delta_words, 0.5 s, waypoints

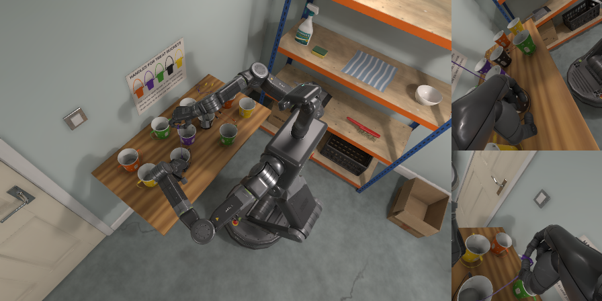R -164 990 719, -31 95 -2, -95 -31 -6, 0, tips 18 36 106, 19 54 108, 6 45 62, -10 43 56, -22 42 51. L -139 1180 565, 5 100 -2, -45 0 -89, 12, tips 17 -28 106, 17 -66 108, 7 -43 74, -10 -40 66, -21 -39 60. Base. Camera 2143, 6 85 52, 100 -7 0

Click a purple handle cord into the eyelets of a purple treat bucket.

R right 1 up 42 near 4 open 1t501512495i503485488m500500500r500500500l500500500 L right 0i500499500m500500500r500500500l500500500 B500500500
